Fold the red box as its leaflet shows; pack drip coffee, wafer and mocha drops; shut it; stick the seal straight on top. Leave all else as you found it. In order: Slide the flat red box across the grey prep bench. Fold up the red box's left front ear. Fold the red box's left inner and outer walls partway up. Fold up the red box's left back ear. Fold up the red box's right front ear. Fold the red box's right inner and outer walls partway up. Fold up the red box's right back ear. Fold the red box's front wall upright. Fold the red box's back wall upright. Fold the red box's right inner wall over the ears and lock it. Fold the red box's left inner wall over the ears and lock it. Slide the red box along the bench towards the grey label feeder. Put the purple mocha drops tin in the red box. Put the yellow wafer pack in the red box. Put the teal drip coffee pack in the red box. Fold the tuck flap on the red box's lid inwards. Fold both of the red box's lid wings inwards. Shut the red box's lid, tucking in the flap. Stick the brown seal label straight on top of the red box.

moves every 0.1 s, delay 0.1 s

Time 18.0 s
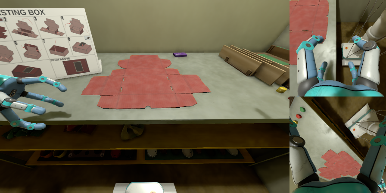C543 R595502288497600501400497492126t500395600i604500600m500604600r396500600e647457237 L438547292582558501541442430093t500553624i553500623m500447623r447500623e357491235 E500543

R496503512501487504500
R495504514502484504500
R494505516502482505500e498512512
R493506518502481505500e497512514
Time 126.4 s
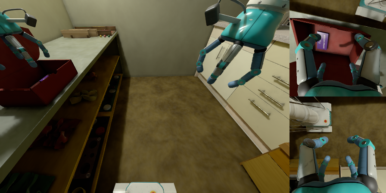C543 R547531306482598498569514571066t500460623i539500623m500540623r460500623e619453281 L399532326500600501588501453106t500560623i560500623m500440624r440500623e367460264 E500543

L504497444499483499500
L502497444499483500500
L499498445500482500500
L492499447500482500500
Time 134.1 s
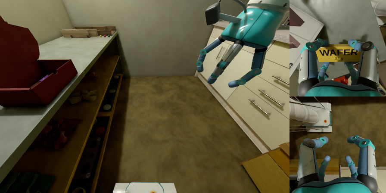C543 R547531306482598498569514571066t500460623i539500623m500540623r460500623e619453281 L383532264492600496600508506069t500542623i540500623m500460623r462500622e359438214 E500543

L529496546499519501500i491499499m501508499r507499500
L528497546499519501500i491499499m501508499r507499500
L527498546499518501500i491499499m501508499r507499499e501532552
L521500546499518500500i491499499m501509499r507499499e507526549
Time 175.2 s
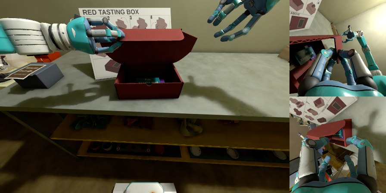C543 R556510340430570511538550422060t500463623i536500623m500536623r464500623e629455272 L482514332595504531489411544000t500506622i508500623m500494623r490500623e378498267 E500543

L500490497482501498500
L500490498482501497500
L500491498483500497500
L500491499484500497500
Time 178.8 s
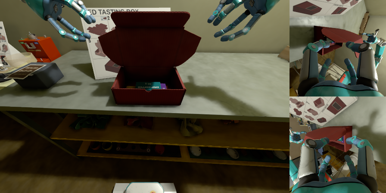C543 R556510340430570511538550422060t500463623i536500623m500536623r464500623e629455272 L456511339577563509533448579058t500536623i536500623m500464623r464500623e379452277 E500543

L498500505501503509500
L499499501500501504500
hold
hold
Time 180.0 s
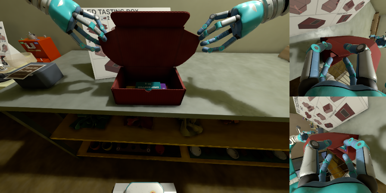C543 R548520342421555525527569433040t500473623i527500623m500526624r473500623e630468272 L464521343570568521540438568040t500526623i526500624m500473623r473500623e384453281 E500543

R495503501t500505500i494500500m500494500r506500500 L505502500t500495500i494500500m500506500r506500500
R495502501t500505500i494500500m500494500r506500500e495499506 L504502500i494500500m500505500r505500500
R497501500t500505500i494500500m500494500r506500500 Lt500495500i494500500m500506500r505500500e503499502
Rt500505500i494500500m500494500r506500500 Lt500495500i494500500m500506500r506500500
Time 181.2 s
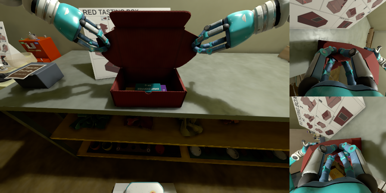C543 R544522338429551548503570429005t500490624i514500625m500508624r490500624e628455273 L467523339564565541515436576005t500509623i513500624m500491623r488500623e391440282 E500543

R492501489499519503500t500510493i479500489m500485490r517500491 L507501489500481497500t500501499m500506499
R491501490500519502500t500516488i471500481m500478482r525500483 L508501489500481497500t500495497i491500496m500506496r506500497e529485509
R490500491500518502500t500517488i470500479m500476481r527500481 L510501490500481497500t500488494i480500490m500514490r516500492e523495509
R489500492500518503500i473500481r524500483 L511501491500482497500t500482489i472500482m500522483r525500485e517503509
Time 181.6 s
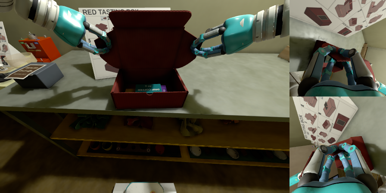C543 R541523334443548566479570431001t500492622i510500623m500506623r492500623e620448279 L469524335553562558490436576002t500509623i514500624m500493624r487500623e402433285 E500543

R488500493500519503500i475500482 L512501492500482497500t500482488i472500481m500523482r526500483e513510510
R487500493500519502500i475500483 L513501492500481497500i475500483r523500485e512515511
R486501493501519502500 L513501492501481497500t500483489m500524482r520500486e517516512
R486501494502518503500 L514501493501482497500i477500485r519500487e524514513
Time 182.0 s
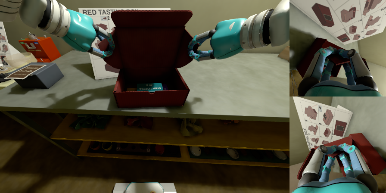C543 R538524332462546580458568440001t500492622i509500623m500506623r493500622e610451287 L473524332537559571466437570000t500507623i510500622m500494623r491500621e408437290 E500543

R486500494503518503500 L515501493502482497500e529513513
R485500494503518503500 L515502493503482496500e532515513
R484502494504518503500i477500484r522500484 L515503493504482496500e532519512
R484503495506516503500 L515504494505483496500e531523511
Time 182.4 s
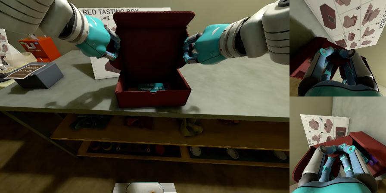C543 R533525330483542589440567457001t500492622i508500623m500507623r493500622e597461295 L477525330519555581445438555000t500508623i509500622m500494623r492500621e419443295 E500543

R488508492509510502500 L512508492508489497500i479501486r517501488e527527509
R493511489513503501500 L508512489512496499500e525531507
R497513488514497498500i478500485m500475481 L503516487514502501500e520530506
R499513489514493496500 L500517488514507502500
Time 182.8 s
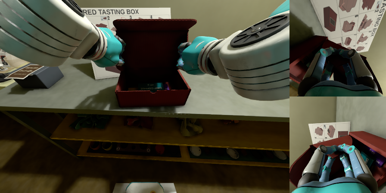C543 R531528327495527596433570477002t500492622i508500622m500507623r493500622e588472297 L479528327508542591436433537000t500508623i509500622m500494623r493500621e429454298 E500543

R500514490514490496500e494521498 L498518489514509504500
R501515491513490495500e501524496 L496520489512509505500t500482488i480501487m500524481r517501489e506532501
R501512494507494496500e503518496 L497517492506507504500i478500484r519500486e500524501
L499512496
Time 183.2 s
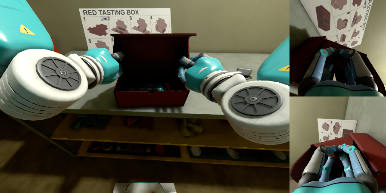C543 R532534323484508598439578484002t500492622i508500622m500507623r493500622e587481296 L478533323517522596442424528002t500508623i508500622m500493623r493500621e432465299 E500543

hold
Ri479500486m499474480 Li479500485
Rt500512493i484500490m499479486r517500489
Rt500504498i494500497m500492496r506500497
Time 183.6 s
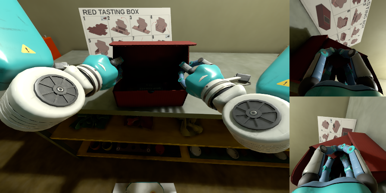C543 R532534322484507598439578484002t500492622i508500622m500507623r493500622e587482296 L478533323518521596442423527002t500508623i508500622m500493623r493500621e432465299 E500543

Rt500499500i501500500m500501500r499500500
Rt500498500i502500500m500502500r498500500
Rt500497500i503500500m500503500r497500500
Rt500495500i504500499m500504499r496500499
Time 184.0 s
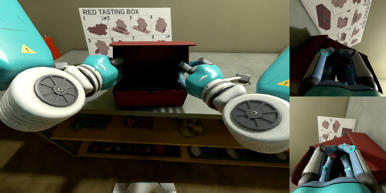C543 R532534322484507598440578484006t500491622i510500623m500509624r491500623e587481296 L478533323518521596442423527002t500508623i508500622m500493623r493500621e432465299 E500543

Rt500488501i510500500m500512499r488500500 L499505499498501502500
Rt500486501m500513499r487500500
Rt500493501m500513499r490500501
Rr496500501
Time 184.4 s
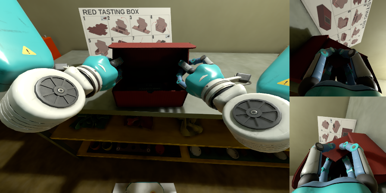C543 R532534323484508598440578484028t500478623i518500623m500520623r481500622e588481296 L478534323517521596442423527002t500508623i508500622m500493623r493500620e432465298 E500543

R499498497t500502500m500501500
R502495484m500497501r501500500e508509496
R507493471r501500500e519519490
R520494473e532518485 Lt500483489i480499485m500526480r518499487
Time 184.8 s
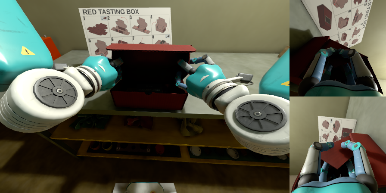C543 R533533318484508598440578484031t500479623i520500623m500523623r479500623e591485294 L478534323518521596443423528002t500508623i508500622m500493623r493500620e432465298 E500543

R532495482t500499500i502500500m500497499r499500500e543510481
R542493493496502499500e553495477 Lt500482489i479500485m500525481
R546492499491503498500t500495500i505500500m500491496r503500497e557482474
R538492501488504497500m500485494e545475480
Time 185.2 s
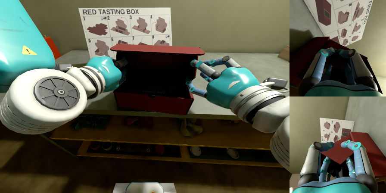C543 R540531312481510598439577480045t500479623i521500623m500537627r468500626e604487288 L482534321523522595442424531002t500507622i507500621m500492624r492500620e434466298 E500543

R499499499500500500500m500479493r512500495e498500501 L499499499500500500500 B500500500
Rm500473491r517500495e487509505
R499501497502499499500m500475491r516500495
Ri501500500m500481492r508500498
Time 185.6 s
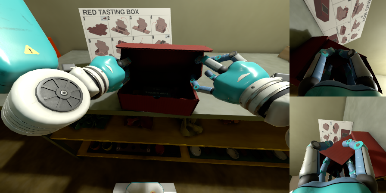C543 R542530313480513597438575478044t500474623i525500623m500531624r471500623e609485286 L484533320525521595441426532001t500506623i507500621m500491624r492500621e435465298 E500543

Rm500481492
R503499500t500495500i505500500m500485493r503500499
R499499501r502500499
R496499501r501500499e500506498
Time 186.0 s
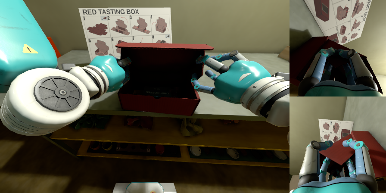C543 R541530313480513597438575477044t500472623i527500623m500529623r473500623e608486287 L484533320525521595442425532001t500507623i507500621m500491624r492500621e435465298 E500543

R493499500e500510497
R492499498m500490496r497500500e499511497
R494498490m500493498r496500501e501515494
R496497481m500497499e504520490
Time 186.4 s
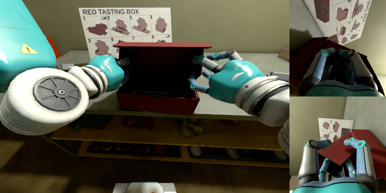C543 R538530312481513597439576478039t500469623i530500623m500521619r473500622e608491285 L483533321524521595442425531001t500507623i507500621m500492623r492500621e434465298 E500543

R497497475m500499501e503525487
R497497475m500500501e503526485 L500501500
R496498475m500500501e502526485 Lt500483488m500525482
R497498477m500499500e501523485
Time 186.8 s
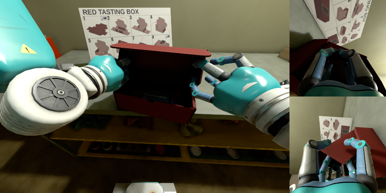C543 R536529302481513597439576478044t500469623i530500623m500526622r470500623e609502279 L484533320525521595442425532002t500507623i507500621m500492623r492500621e435465298 E500543

R499499485m500498499e501514490
R501499493m500497498
Rm500497498 Li478501484m501525483r519501488
hold
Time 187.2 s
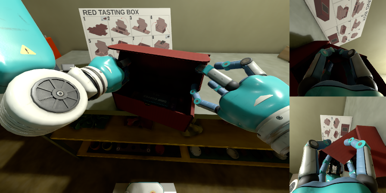C543 R536529298481512597438576478048t500469623i530500623m500531623r470500623e609505277 L484533320526522594442425533002t500508623i508500622m500492623r492500621e435465298 E500543

R501501498
R498501501 L498501503500497501500t500482487i478501483m501524482r519501487
R496500504499498499500e504500498 Li478501483m501524482r519501487
R496500508499496499500e509497496 L499501504500496501500i478501483m501524483r518501488
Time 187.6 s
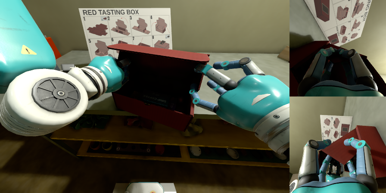C543 R535529299480513597439576478046t500469623i530500623m500528622r470500623e609506277 L484533320524521595442425532002t500508623i508500622m500492623r492500621e435465298 E500543

R497500510500494500500m500499500e511493497 L500501503500495501500i478502484m501524483r518502488
R498499509500493500500m500502501e512489499 L502501502499495501500i479502484m501524483r518502488
R500498505500493500500m500503501e511486500 L502500502499495501500i479502484m501524483r518502488
R502498503500493500500m500503501 L502500502500495501500i479502484m501524483r518502488
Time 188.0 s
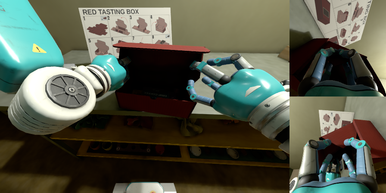C543 R534529303471513595441576472046t500469623i530500623m500528622r470500623e614501276 L484533322518522596440425528002t500507622i507500621m500492623r492500621e435466298 E500543

R503499503500493500500 L502501502500495500500i479502484m502524483r518502488
R503499502500493500500 L502501502500495500500i479502484m502524483r518502488
R503499502500493500500 L502500503500495501500i479502484m502524483r518502488
R503498502500493500500 L502500503499495501500i479502484m502524483r518502488
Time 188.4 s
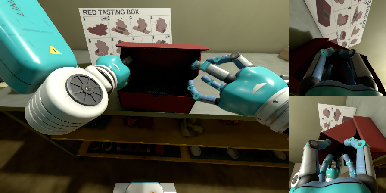C543 R535529304461513591445576466048t500469623i530500623m500530623r470500623e620495275 L484533323511521597438425523002t500507622i507500621m500492623r492500621e437469298 E500543

R504498502500493500500 L502500503499495501500t501482488i479502484m502524483r518502488
R504499502500493500500 L502500502500495500500t501482488i479502484m502524483r518502488
R504499502500493500500 L502500502500495500500t501482488i479502484m502524483r518503488
R505498503500493501500 L501500502500495501500t501482488i479502484m502524483r518503488
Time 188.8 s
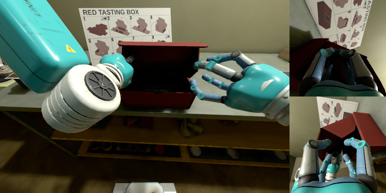C543 R537529305452513587449576460048t500469623i530500623m500530623r470500623e624488273 L485533324504521598436425519002t500507623i507500621m500492623r492500621e438470298 E500543

R505499502500494500500 L501500502500496501500t501482488i478503484m502524484r518503488
R503499501500496500500 Lt501482488i478503484m502524484r518503488
Lt501482488i478503484m502524484r518503488
Lt501482488i478503484m502524484r518503488
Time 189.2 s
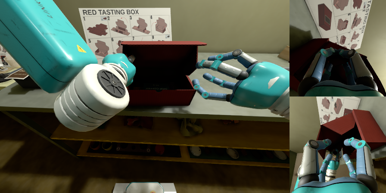C543 R538529305447513584451576457048t500469623i530500623m500530623r470500623e627484272 L485533325500521598436425517002t500507623i507500621m500492623r492500621e439471298 E500543

Lt501482488i478503483m502524483r518503488
R504498500498501499500 Lt501482488i478503483m502524483r518503488
R519495505491503497500 Lt501482488i478503483m502524484r518503488
R533492509485504496500e521455485 Lt501482488i478503483m502524484r518503488
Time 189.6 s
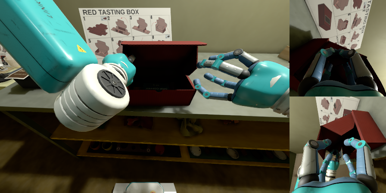C543 R540529306448516584451575455048t500469623i530500623m500530623r470500623e628484272 L485533325500521598436425517002t500507623i507500621m500492623r492500621e439471298 E500543

R533491510483504496500 Lt501482488i478503483m502523484r518503488
R526492508484504496500e512456487 Lt501482488i478503483m502523484r518503488
R519493507486503496500t500498500i502500500m500502500r498500500e499452499 Lt501482488i478503483m502523484r518503488
R509494504488502498500e480448518 Lt501482488i478503483m502523484r518503488
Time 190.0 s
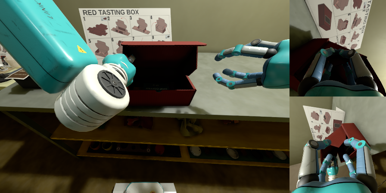C543 R554526310455541579452564440048t500469623i530500623m500530623r470500623e634459266 L485533325500521598436425517002t500507623i507500621m500492623r492500621e439471298 E500543

R504494504490503498500i502500500e468446527 L500500500t501482488i478503483m503523484r518503488
R503493505492503497500e467453522 Lt501482488i478503483m503523484r518503488
R503493505493502497500r499500500e474463512 Lt501482488i478503483m503523484r518504488
R502493503493502497500e485474503 Lt501482488i478503483m503523485r517504489
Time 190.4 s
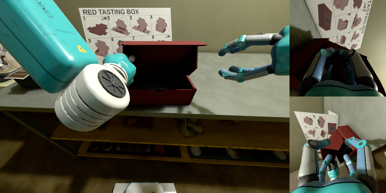C543 R555524312460553575452557434051t500468623i532500623m500532623r468500623e622439274 L485533325500521598436425517002t500507623i507500621m500492623r492500621e439471298 E500543

R501493503493502497500e493481498 Lt501482488i478503483m503523485r517504489
R501494503492502498500 Lt501482488i478503483m503523485r517504489
R501493504491502497500t500498500i502500500m500502500r498500500 Lt501482488i478503483m503523485r517504489
R501491506486504495500 Lt501482488i478503483m503523485r517504489
